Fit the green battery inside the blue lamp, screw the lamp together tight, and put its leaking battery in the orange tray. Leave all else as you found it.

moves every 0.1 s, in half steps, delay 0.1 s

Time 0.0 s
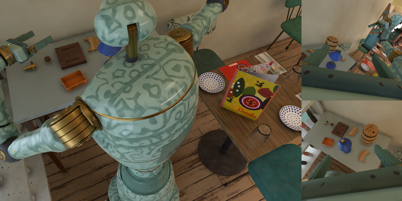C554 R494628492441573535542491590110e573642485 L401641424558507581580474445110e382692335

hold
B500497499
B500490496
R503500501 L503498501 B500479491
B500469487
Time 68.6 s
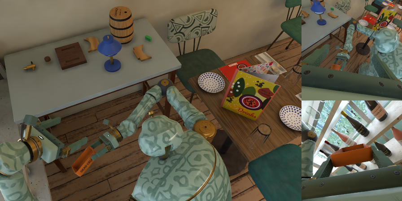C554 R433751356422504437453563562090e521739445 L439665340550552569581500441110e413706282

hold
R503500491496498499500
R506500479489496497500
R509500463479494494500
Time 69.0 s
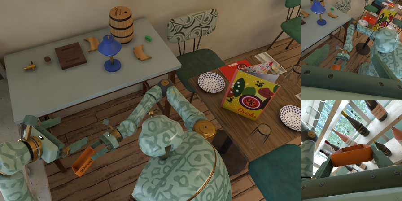C554 R433751356422503437453563561090e521740445 L439665340550552569581500441110e413706282

R512498452472492490500
R513492449465490490500
R512490454463490491500
R510486461463492491500
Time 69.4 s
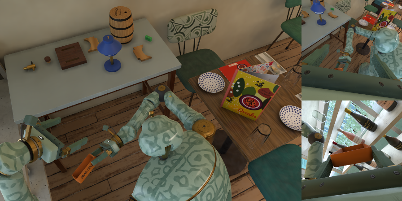C554 R435750347426495433454576546090e518751442 L439665340550552569581500441110e413706282

R508484468463494491500
R506482479461496492500
R502480487461498492500
R499482496463500491500
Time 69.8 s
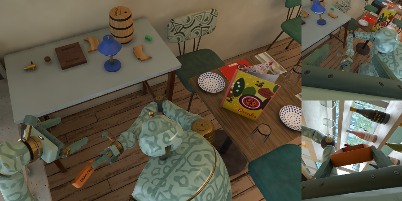C554 R436748341428482432458588521090e517767436 L439665340550552569581500441110e413706282

R499484503463502491500
R496486512461502492500
R492488520463504491500
R490494527463506489500
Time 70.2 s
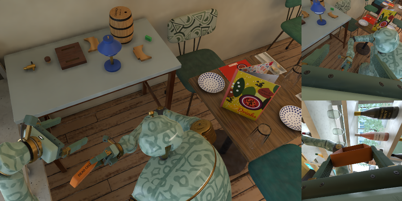C554 R435744341427469439464593497090e519782428 L439665340550552569581500441110e413706282

R489498531463506489500
R487504538465508488500
R485510545465510488500
R487518549464510487500
